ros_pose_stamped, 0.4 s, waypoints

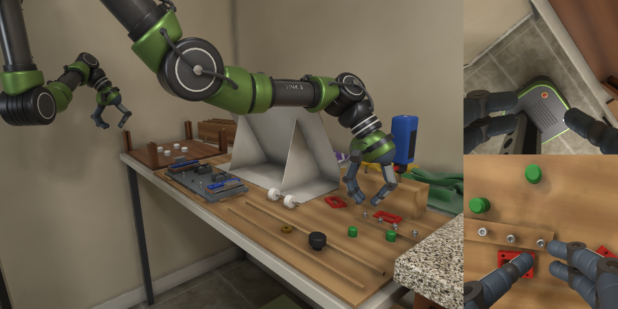R 650 -410 66, 0 0 -100, -26 97 1, 13, tips 0 -16 146, 12 15 146, -12 15 147. L 326 422 159, 0 0 -100, 75 -66 0, 40, tips 0 29 129, 12 -28 131, -12 -28 131. Base. Camera 44 -775 366, 54 80 -28, 82 -57 -5
right_pose: {position: {x: 0.6500, y: -0.4102, z: 0.0660}, orientation: {x: 0.130, y: -0.991, z: -0.002, w: 0.001}}
right_gripper: {position: 0.0134}
right_thumb: {thumb_x: 0.0000, thumb_y: -0.0156, thumb_z: 0.1455}
right_index: {index_x: 0.0115, index_y: 0.0147, index_z: 0.1465}
right_middle: {middle_x: -0.0115, middle_y: 0.0151, middle_z: 0.1465}
left_pose: {position: {x: 0.3265, y: 0.4221, z: 0.1591}, orientation: {x: -0.911, y: -0.413, z: 0.002, w: 0.000}}
left_gripper: {position: 0.0399}
left_thumb: {thumb_x: 0.0000, thumb_y: 0.0292, thumb_z: 0.1291}
left_index: {index_x: 0.0115, index_y: -0.0280, index_z: 0.1308}
left_middle: {middle_x: -0.0115, middle_y: -0.0277, middle_z: 0.1308}
base: {forward: 0.0000, left: 0.0000, turn_left: 0.000}

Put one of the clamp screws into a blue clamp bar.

right_pose: {position: {x: 0.6496, y: -0.4099, z: 0.0377}, orientation: {x: 0.131, y: -0.991, z: -0.001, w: 0.000}}
right_gripper: {position: 0.0139}
right_thumb: {thumb_x: 0.0000, thumb_y: -0.0159, thumb_z: 0.1456}
right_index: {index_x: 0.0115, index_y: 0.0147, index_z: 0.1464}
right_middle: {middle_x: -0.0115, middle_y: 0.0156, middle_z: 0.1467}
left_pose: {position: {x: 0.3265, y: 0.4223, z: 0.1589}, orientation: {x: -0.911, y: -0.413, z: 0.002, w: 0.000}}
left_gripper: {position: 0.0395}
left_thumb: {thumb_x: 0.0000, thumb_y: 0.0292, thumb_z: 0.1290}
left_index: {index_x: 0.0115, index_y: -0.0276, index_z: 0.1307}
left_middle: {middle_x: -0.0115, middle_y: -0.0273, middle_z: 0.1308}
